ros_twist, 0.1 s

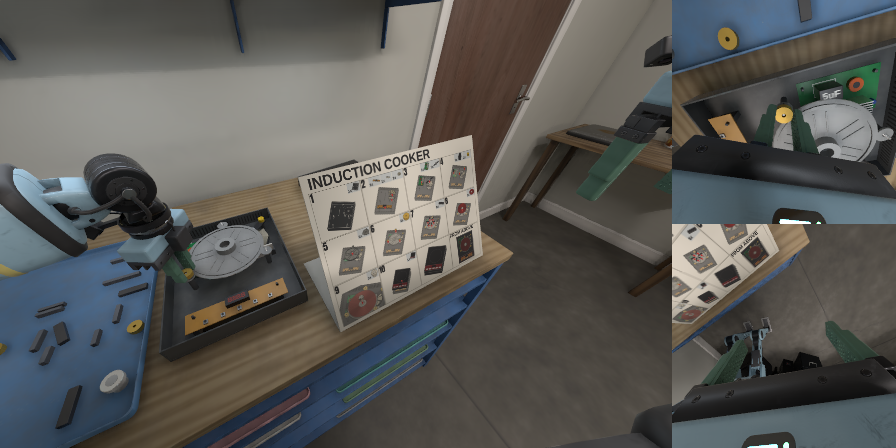R 402 -420 1155, 0 0 -100, 0 -100 0, 110. L 530 264 928, 0 0 -100, 99 -15 0, 22. Base. Camera 204 -11 1304, 75 -10 -65, -13 -99 0

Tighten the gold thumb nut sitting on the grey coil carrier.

right_twist: {linear: {x: 0.000, y: 0.000, z: 0.000}, angular: {x: 0.00, y: 0.00, z: 0.00}}
right_gripper: {position: 0.110}
left_twist: {linear: {x: 0.000, y: 0.000, z: 0.000}, angular: {x: 0.00, y: -0.01, z: -2.06}}
left_gripper: {position: 0.000}
cmd_vel: {linear: {x: 0.000, y: 0.000}, angular: {z: 0.00}}
